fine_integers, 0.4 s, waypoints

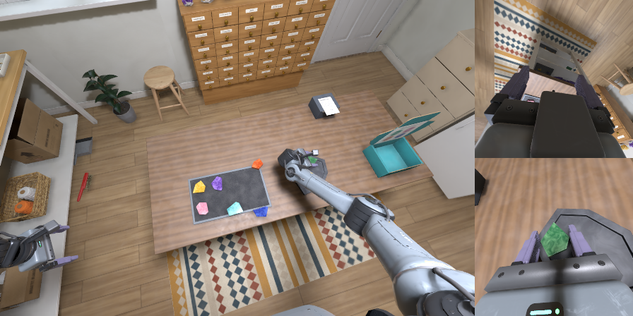R 495 -463 896, 6 -78 -62, -100 -8 -1, 57. L 337 525 1094, 10 -5 -99, 95 31 8, 94. Head -13 66. Camera 218 -14 1757, 40 -9 -91, -23 -97 0
49450,-46304,89554,17558,-16325,8534,5673,33747,52508,109427,17899,24489,233,9400,-2347,11513

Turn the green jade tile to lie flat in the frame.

49467,-46305,89554,17560,-16317,8534,7172,33766,52498,109429,17882,24500,234,9400,-2345,11513
